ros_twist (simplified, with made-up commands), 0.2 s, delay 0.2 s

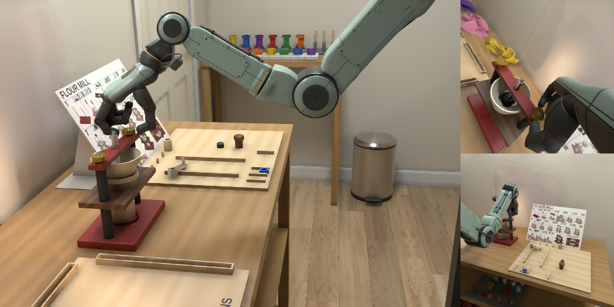R 526 509 190, 1 0 -100, 45 89 0, 21, tips 22 29 129, 23 84 131, 8 53 89, -13 48 79. Base. Camera -524 1048 582, 73 -58 -36, -63 -77 -3

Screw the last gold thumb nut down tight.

twist: {linear: {x: 0.000, y: 0.000, z: 0.000}, angular: {x: 0.00, y: 0.00, z: 0.00}}
gripper: {position: 0.013}
thumb: {thumb_x: 0.000, thumb_y: 0.033, thumb_z: 0.000}
index: {index_x: 0.005, index_y: -0.028, index_z: 0.000}
middle: {middle_x: 0.000, middle_y: 0.000, middle_z: 0.000}
ring: {ring_x: 0.000, ring_y: 0.000, ring_z: 0.000}
cmd_vel: {linear: {x: 0.000, y: 0.000}, angular: {z: 0.00}}
